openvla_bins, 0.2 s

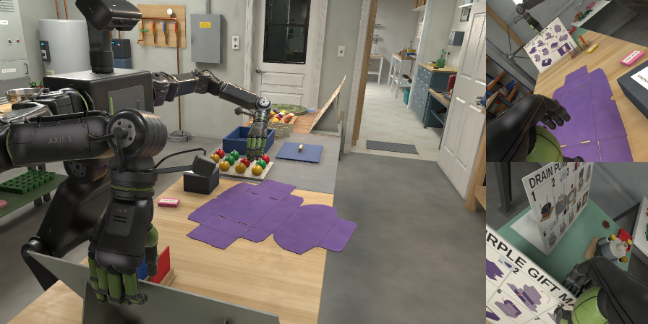R -146 179 551, 5 77 64, -25 63 -74, 27, tips 15 27 124, 21 71 124, 4 67 125, -12 64 121, -28 91 108. L 35 -24 1466, -8 98 17, 18 -15 97, 57, tips 15 -11 125, 21 -83 125, 4 -83 125, -12 -83 122, -27 -82 111. Base. Camera 617, 3 -94 -34

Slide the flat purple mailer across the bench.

128 128 128 128 128 128 79 128 128 128 128 128 128 128 128 128 128 128 128 128 123 128 128 128 128 128 128 128 152 128 128 128 128 128 128 128 128 128 128 128 128 128 128 128 128 128 128
